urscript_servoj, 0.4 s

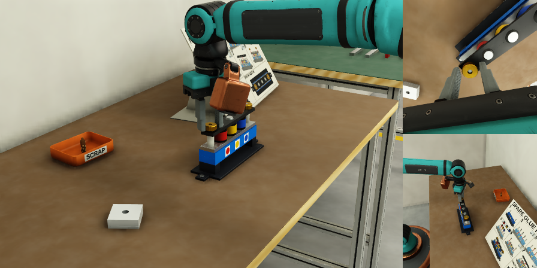R joints 23 -7 104 0 82 -162, 546 -206 123, 0 0 -100, -66 -75 0, 35. Camera 205 878 573, 29 -87 -39, -95 -31 -1
servoj([0.4026, -0.1182, 1.8206, 0.0016, 1.4355, -2.8198])
rq_move(174)

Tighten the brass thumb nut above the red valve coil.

servoj([0.4026, -0.1174, 1.8202, 0.0019, 1.4365, -2.9594])
rq_move(255)
